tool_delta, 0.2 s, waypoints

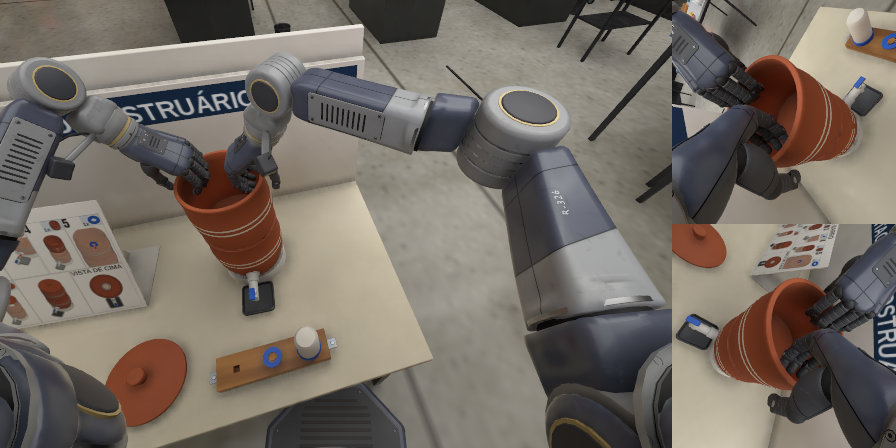R -151 424 401, 19 96 19, -98 19 -1, 35, tips 14 22 124, 21 72 125, 4 72 125, -13 73 122, -27 75 109. L -317 425 401, -16 97 20, -99 -16 -1, 36, tips 15 -22 124, 21 -73 125, 4 -72 125, -12 -73 121, -28 -75 109. Base. Head 0 54. Camera 737, 0 81 58, 100 0 0

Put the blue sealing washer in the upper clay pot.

R499499494t500500500i500500500m500500500r500500500l500500500 L499501494500500500501t500500500i500500501m500500500r500500500l500500500 B500500500
